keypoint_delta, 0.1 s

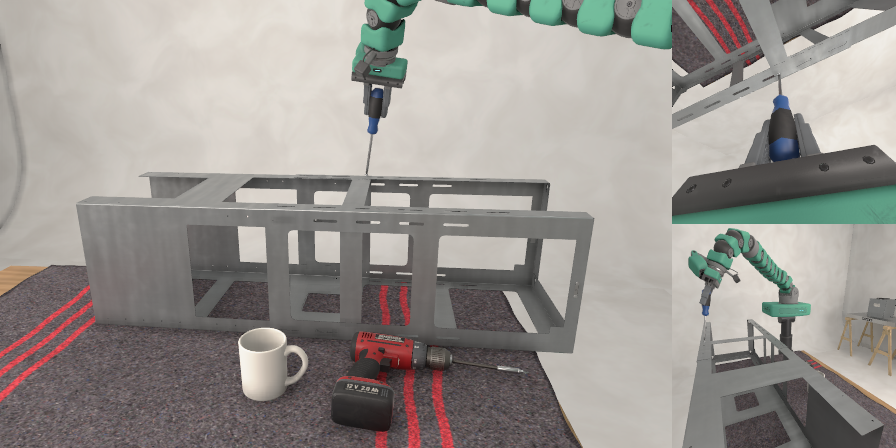R 91 99 1162, -2 90 43, -96 -14 25, 29. Camera 1257, 0 30 95, 100 0 0

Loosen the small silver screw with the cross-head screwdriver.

R508503499475496515491502490
